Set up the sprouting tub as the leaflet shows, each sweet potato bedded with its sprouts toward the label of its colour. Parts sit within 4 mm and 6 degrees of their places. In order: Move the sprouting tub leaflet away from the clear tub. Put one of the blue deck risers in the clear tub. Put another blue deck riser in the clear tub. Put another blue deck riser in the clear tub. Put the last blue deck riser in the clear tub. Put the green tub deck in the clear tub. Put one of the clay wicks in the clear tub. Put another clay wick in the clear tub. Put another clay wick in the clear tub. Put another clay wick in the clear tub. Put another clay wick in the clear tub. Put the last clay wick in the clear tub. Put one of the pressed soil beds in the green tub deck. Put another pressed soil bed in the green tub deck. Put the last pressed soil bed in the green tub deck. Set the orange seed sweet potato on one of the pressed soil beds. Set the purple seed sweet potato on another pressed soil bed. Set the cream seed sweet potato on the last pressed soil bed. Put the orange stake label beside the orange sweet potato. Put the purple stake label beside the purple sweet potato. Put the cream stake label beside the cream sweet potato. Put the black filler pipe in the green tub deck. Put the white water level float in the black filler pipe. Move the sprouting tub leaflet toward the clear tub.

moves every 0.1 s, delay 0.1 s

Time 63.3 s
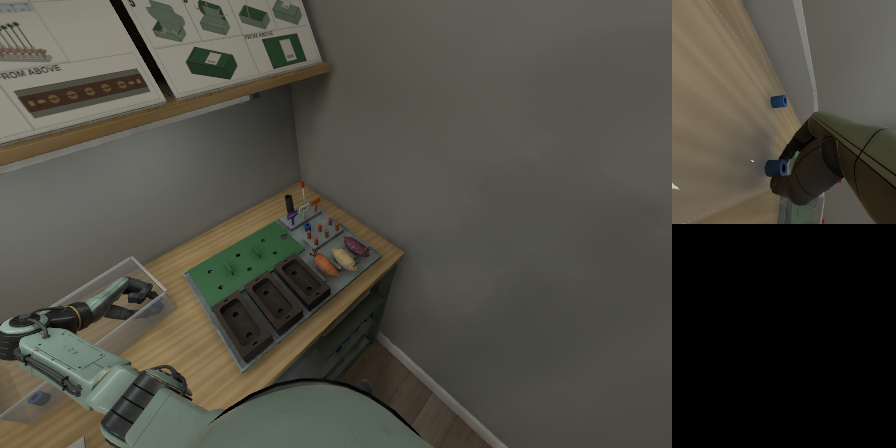C546 R364677341561576523469496595009t520536648i521575650m508553580r486550571e422630270

R500503500t500501500i500499500
R500501500t500499500i500501500
hold
Rt501499500i500501500
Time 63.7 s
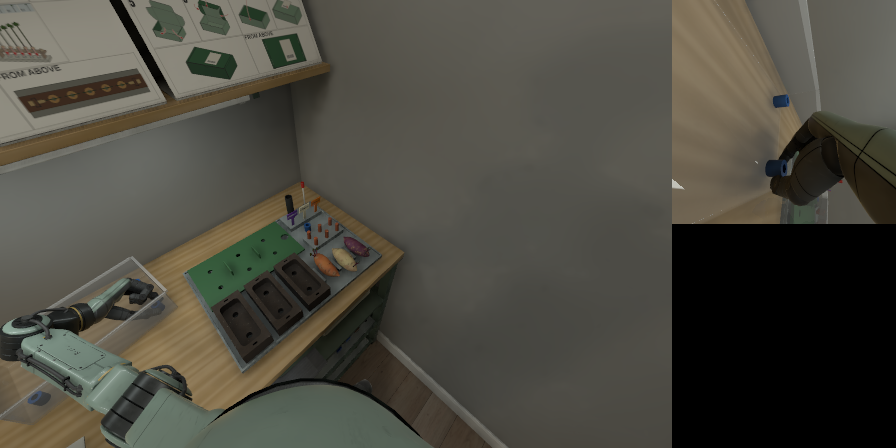C546 R364678341561576523469496595011t519535648i521576650m508553580r486550571e422630270

Rt501499500
Rt501497500i500503500
Rt500496500i500503500
Rt500497500i500504500m500500502r500499502
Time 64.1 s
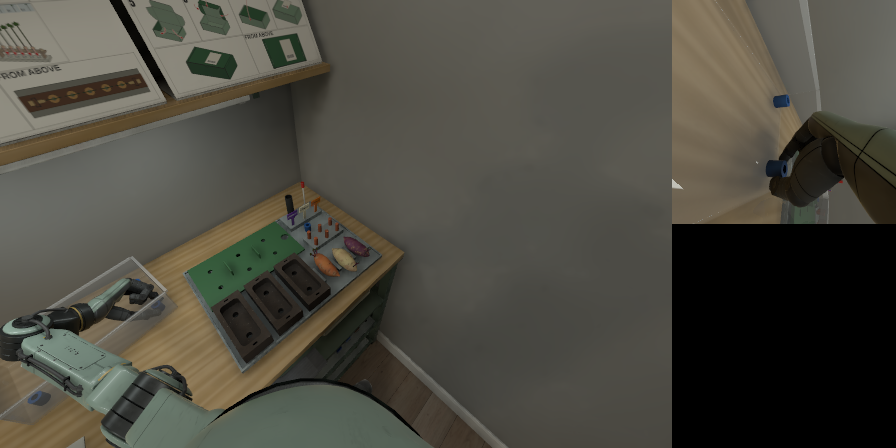C546 R364679341561576523469496595014t520533648i521578650m508553580r486550571e422630270

Rt499499500i499503500m500498504r500499505
R500498500m500498505r500499506
R500491500m500499504r500499505
R500482500m500500503r500499503
